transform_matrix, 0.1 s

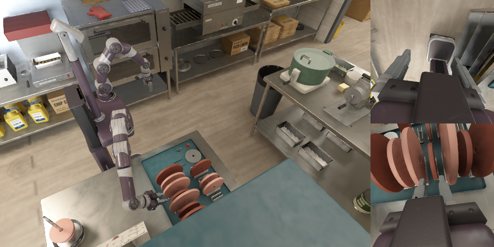R 88 -709 165, 77 1 -64, 0 -100 -2, 30. L 396 186 229, 0 0 -100, 0 -100 0, 94. Base. Camera -65 -1229 1398, 33 58 -75, 87 -50 0
right matrix: 0.641 -0.001 0.767 0.088 -0.019 -1.000 0.015 -0.709 0.767 -0.024 -0.641 0.165; gripper: 0.030
left matrix: 1.000 0.000 -0.001 0.396 0.000 -1.000 0.001 0.186 -0.001 -0.001 -1.000 0.229; gripper: 0.094
base: 0.000 0.000 0.000

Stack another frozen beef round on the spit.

right matrix: 0.646 -0.001 0.764 0.111 -0.015 -1.000 0.012 -0.712 0.764 -0.019 -0.646 0.145
left matrix: 1.000 0.000 0.000 0.396 0.000 -1.000 0.001 0.186 0.000 -0.001 -1.000 0.229
